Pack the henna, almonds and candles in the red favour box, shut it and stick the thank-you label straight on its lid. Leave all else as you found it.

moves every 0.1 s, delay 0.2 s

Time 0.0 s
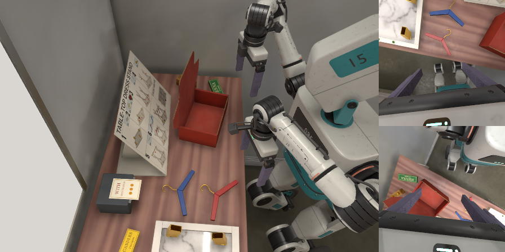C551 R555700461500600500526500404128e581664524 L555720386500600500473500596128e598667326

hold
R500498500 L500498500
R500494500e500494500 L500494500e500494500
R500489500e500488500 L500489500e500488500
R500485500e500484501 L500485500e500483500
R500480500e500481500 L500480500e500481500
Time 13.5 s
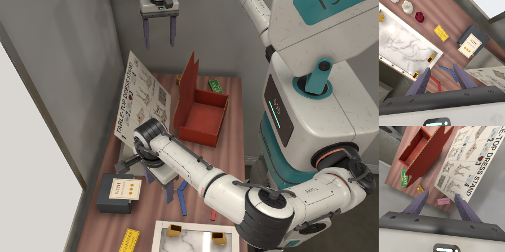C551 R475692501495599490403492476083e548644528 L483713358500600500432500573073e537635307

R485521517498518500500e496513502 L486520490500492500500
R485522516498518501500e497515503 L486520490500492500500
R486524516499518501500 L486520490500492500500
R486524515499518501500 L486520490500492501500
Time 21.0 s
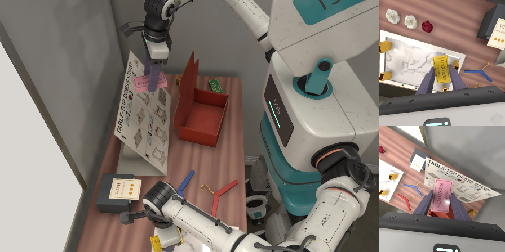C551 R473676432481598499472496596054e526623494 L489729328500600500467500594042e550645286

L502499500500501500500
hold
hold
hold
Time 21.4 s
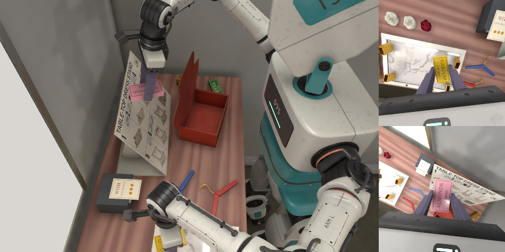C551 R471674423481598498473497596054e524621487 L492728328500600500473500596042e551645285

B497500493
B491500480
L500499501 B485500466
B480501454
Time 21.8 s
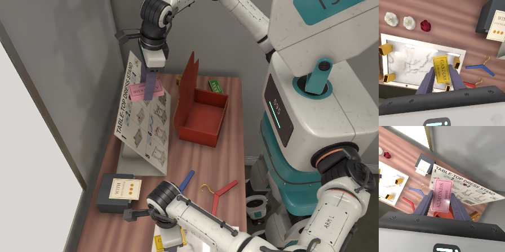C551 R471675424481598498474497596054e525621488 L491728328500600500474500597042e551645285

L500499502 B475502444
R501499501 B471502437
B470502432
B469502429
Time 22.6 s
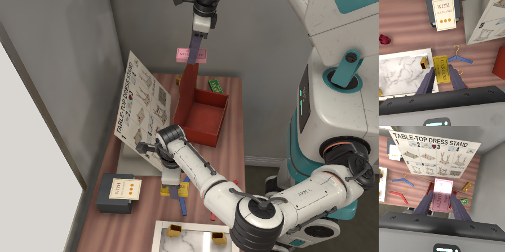C551 R509674468481598505509497600054e582621509 L494728371500600500509500600042e535645310

B482501458
R498501499 L499501499 B487501470
B493500484
R498500499 L500501498
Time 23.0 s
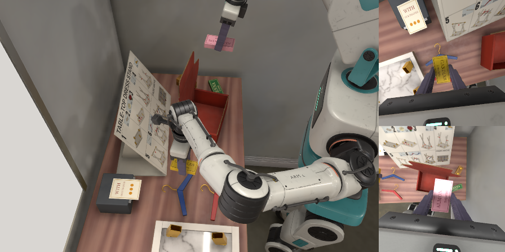C551 R532674483482598508525497597054e610621511 L501728390500600500526500597042e531645323

hold
hold
L500499500
hold
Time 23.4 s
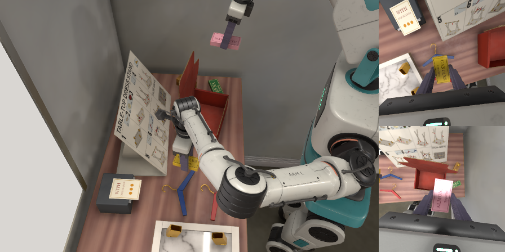C551 R535674485482598508528497596054e614621511 L502728393500600500528500596042e530645325

hold
hold
R499505498
R497511496
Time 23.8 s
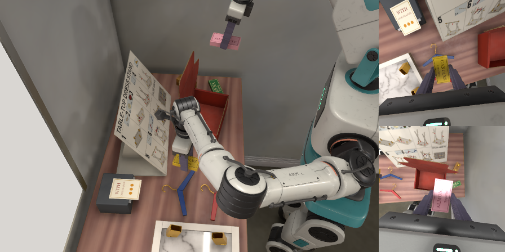C551 R535674485482598508528497596054e614621511 L502728393500600500528500596042e530645325

R494521492
R492530489
R490539486
R489544483
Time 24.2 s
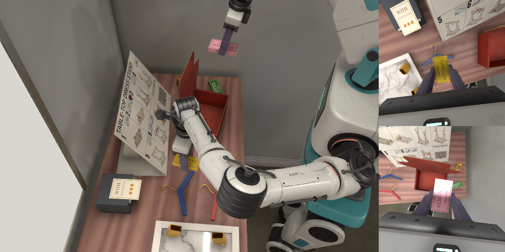C551 R534681482483598509528497596054e612623511 L502728393500600500528500596042e530645325

R488546482
R488546483
R488546483500499500500e480514491
R488546483e479515489
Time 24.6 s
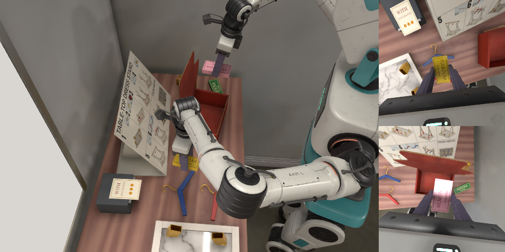C551 R529701475483598509528496596054e605629509 L502728393500600500528500596042e530645325

R488546483e478518489
R488546483e478520488
R488544483
R489542484
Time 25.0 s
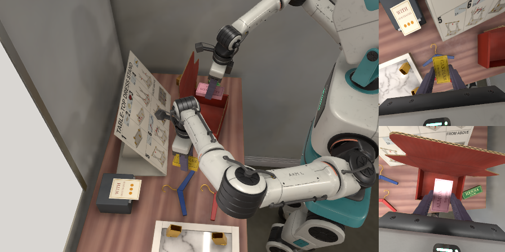C551 R523722467483598509527496596054e595636505 L502728393500600500528500596042e530645325

R491535487
R493526490
R496513494
R499504499
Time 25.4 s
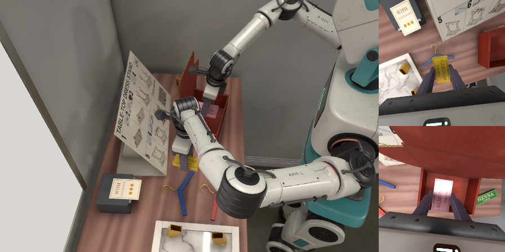C551 R519740461483598509527496596054e586646499 L502728393500600500528500596042e530645325

hold
hold
R500504500
R500509500
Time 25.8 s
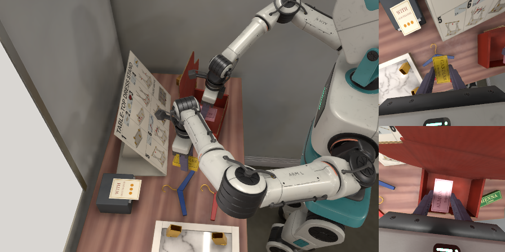C551 R518742460483598509527496596054e585648497 L502728393500600500528500596042e530645325

R501517500
R500524500
R500531500
R500534500
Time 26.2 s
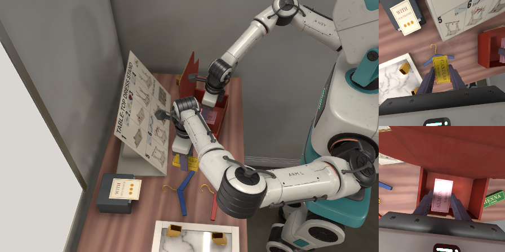C551 R518748460483598509527496596054e584650497 L502728393500600500528500596042e530645325

R500531500
R500525500
R500518500
R500511500500500500510
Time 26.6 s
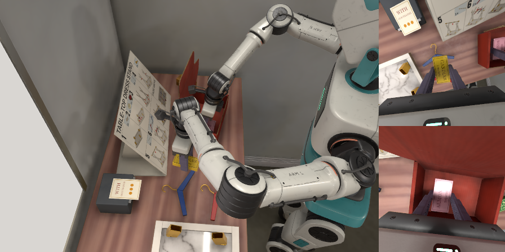C551 R518762460483598509527496596054e581659496 L502728393500600500528500596042e530645325

R500505499
R500501500
hold
hold
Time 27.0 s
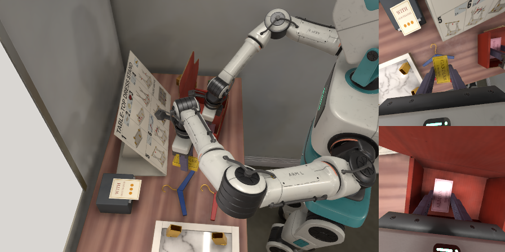C551 R518766460483598509527496596059e580662495 L502728393500600500528500596042e530645325

hold
R500494500e501493500 L501501504
R500486500e502488501 L502502509
R501476502500501500500 L504503515
R503470505500502500511 L505504520
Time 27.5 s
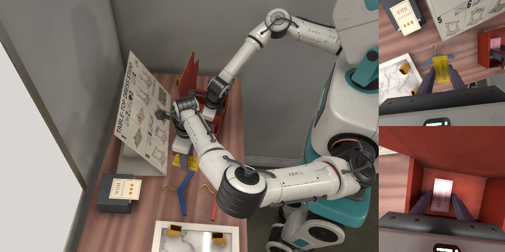C551 R518765460483598509527496596064e580661495 L503728393500600500528500596042e530645325

R506468511500506500500 L506505525
R509471518500510501500 L506507530
R512478526500514501500 L507508534
R514485533500517500500 L508508537e496501534
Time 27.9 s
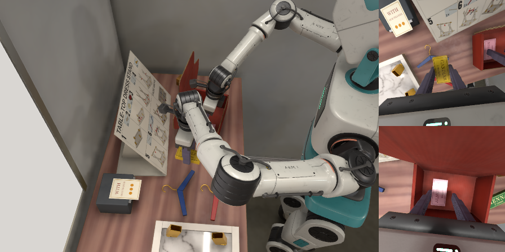C551 R519753463483598510532496595064e584653498 L505730402500600500528500596042e528645333

R513489536500518500500 L509508538e497502535
R512490537501518501500 L509508538e498504535
R511492537501519501500 L508508538501499500500e500505535
R510493538500519501500 L508508538e502506535
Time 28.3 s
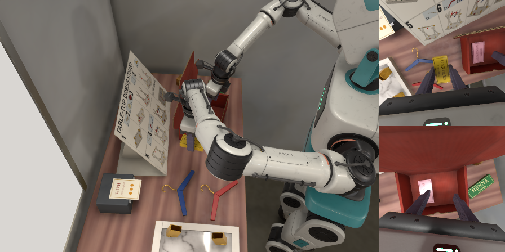C551 R525745476484598513554497584075e591647506 L508733418500600499528501596042e526646348

R510495538500519501500 L508508538
R510498538501519501500e515505516 L509508538
R510503536501518501500e513509515 L508508536
R510507535500518500500e511507512 L508508535
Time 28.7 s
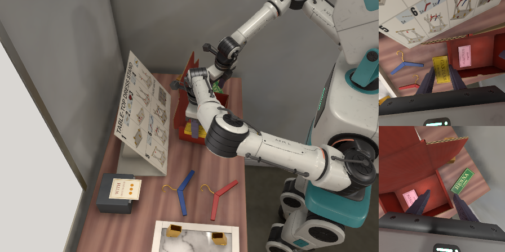C551 R530742493487597518576498565075e599644513 L512737435500600500528500596042e526649365

R509512533500518501500e509513512 L507507534
R509517529501517501500e508519512 L507507531
R508518524501515501500 L506506526
R505515517501511501500 L504504521
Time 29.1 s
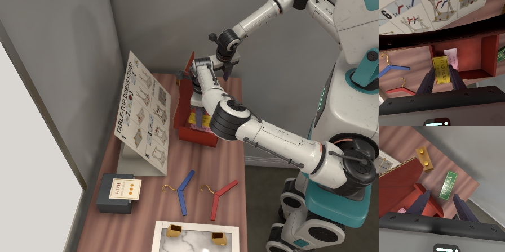C551 R534745509491597521591499541075e604649520 L516741451501600500527500596042e530654380

R503508509501506500500 L502502512
R501502503
hold
hold
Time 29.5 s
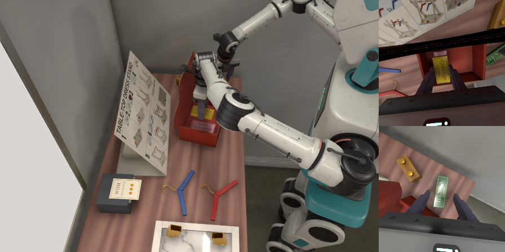C551 R537751517494597524597500524075e605654522 L518743460500600500528500596042e534658389

hold
hold
R499504500 L500505500
R499510500 L500512500
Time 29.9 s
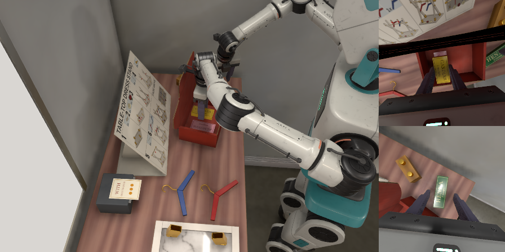C551 R537751517494597524597500524075e605654522 L518743460500600500528500596042e534658389

R499517501 L500521500
R498521502500499500500 L500528499
R498524503e499520502 L500532500
R499524502e500520502 L500531500
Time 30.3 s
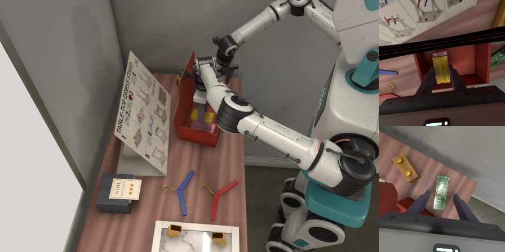C551 R536757517495597524597499524075e604656522 L518750460500600500528500596042e534661389

R499520502 L500523500
R499513501 L500514499
R500506500 L500506500
hold
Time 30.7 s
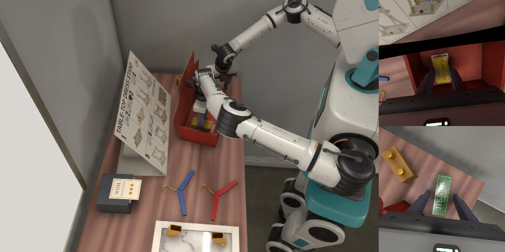C551 R536766518494597524597499525075e603664521 L518761460500600500528500596042e535669391

R500500500
R500500500500500500464 L500500500500500500510
R500500500
hold
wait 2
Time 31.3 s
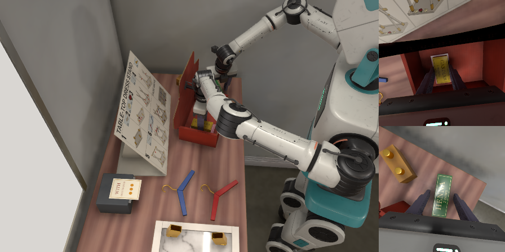C551 R536767518494597524597500525075e602665521 L518763460500600500528500596042e535670391

hold
hold
hold
R500497500 L500494500e500493502
R500494500 L500487500
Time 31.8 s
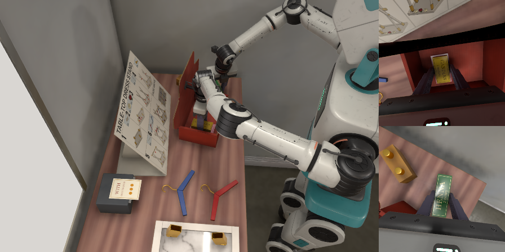C551 R536767518494597524597500525044e602665521 L518763460500600500528500596052e535670391

R499491500500499500500 L499478499500501500500
R499488500500498500500 L498472496501503501468
R498484499500496500500 L496469494502507501500
R498481499500495500500 L494470490502511501500
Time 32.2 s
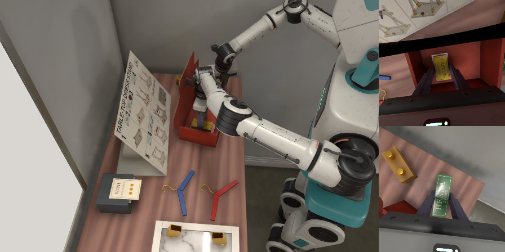C551 R536765518494597524597499526044e603664522 L517757460500600500528500596052e534666390

R499480499500493500500 L493475486503514502500
R499478498500491499500 L492480483504516502500e490482472
R499478496500489499500 L491482482504518502500
R500479495500488499500 L490484480504518502500
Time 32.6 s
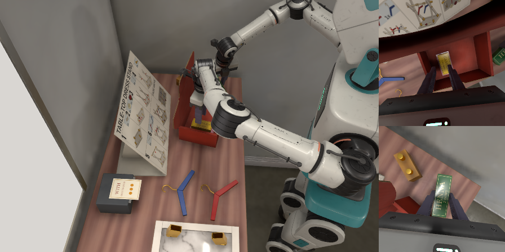C551 R535757518492597523594500534044e605660523 L515744456498600504543497590027e530657381

R501482494500488499500 L490486479504517502500
R501483492500488499500 L490486479504517502500
R501485490500487498500 L489487478504517502500
R501487488500487498500 L489487478504517502500
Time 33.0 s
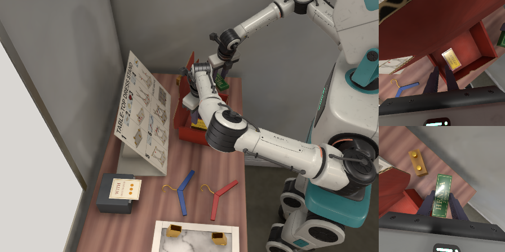C551 R535748516489597521587498550044e608655524 L511737447496599512566493575020e526652367

R499489484500488499500 L488488479504517502500e498498470
R497491482500488500500 L488488480504518502500e500497471
R495494479500487500500 L488489481504518502500
R494496477499487500500 L487489483504517503500
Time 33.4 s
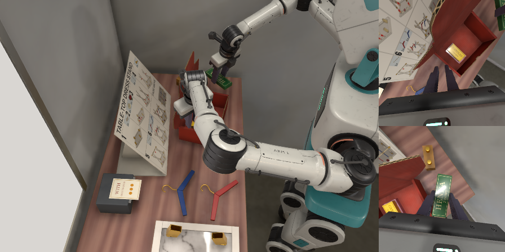C551 R535742510487597519575497566044e609652524 L506731437497598520584492554020e525651352

R492497476499488501500 L487490485504517503500
R490498475499488501500e491497493 L487490487504517502500
R488500474499487501500e488497491 L486490490504518502500
R487501474499487501500 L486491492504518502500
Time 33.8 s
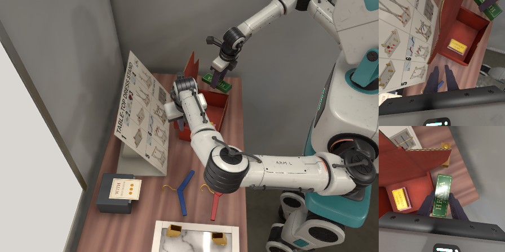C551 R533740500483597516561497579044e607651523 L500726429499596527595493529020e525652341

R487502475499488501500 L487491495504517502500
R488503478499489501500 L487492498505517503500
R489502480499489501500 L488493502505517503500
R490503482500490501500 L490494504504516502500
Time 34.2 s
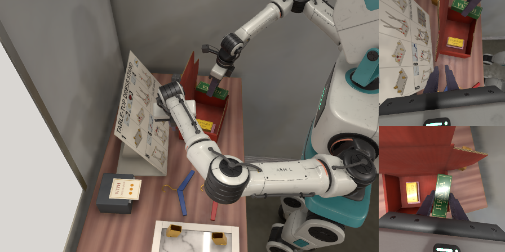C551 R527740489480597511544499590044e602651518 L494721426505594533600495502020e525655337

R491503486500492501500 L492494505503513502500
R493502490500494501500 L493496505502510502500
R496500494500496500500 L497498503501506501500
R499500498
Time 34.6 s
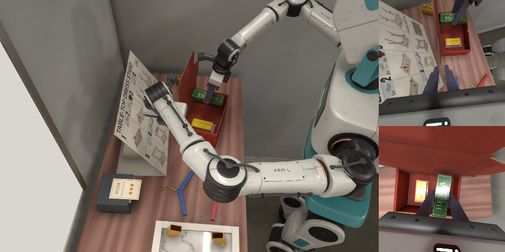C551 R522742481477597508530500595044e597653515 L489718427510592537598499478020e524658339

hold
L499500500
hold
R500500500
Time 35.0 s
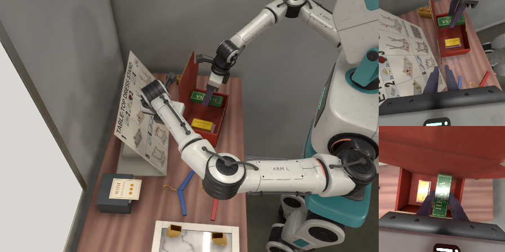C551 R521742479477597507527500596044e596654515 L489718428511592537596500473020e524658341

R500504500
R500509500
R500517500
R500524500
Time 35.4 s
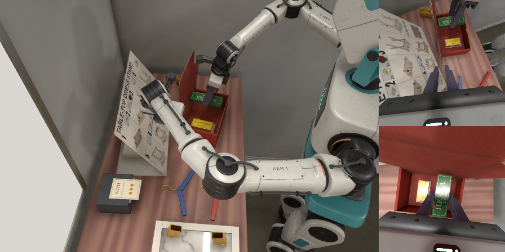C551 R522743479477597507527500596044e596654515 L488718428511592537596500473020e524658341

R500531500
R500534500
R500531500
R500525500e495512496
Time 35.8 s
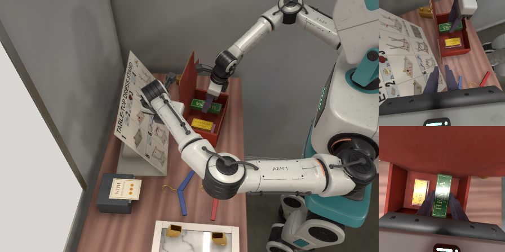C551 R522755479477597507527499596044e594660514 L488718428511592537596500473020e524658341

R501518499e497506497
R500511500500501501510
R500505500
R500501500
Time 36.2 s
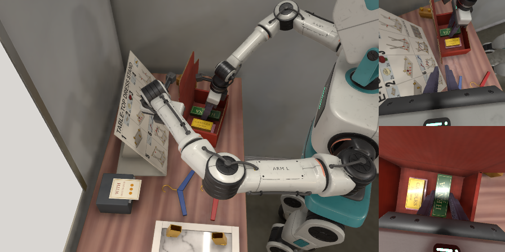C551 R522765479477597507527500596044e592665512 L488718428511592537596500473020e524658341

hold
hold
hold
R500494500
R500486500
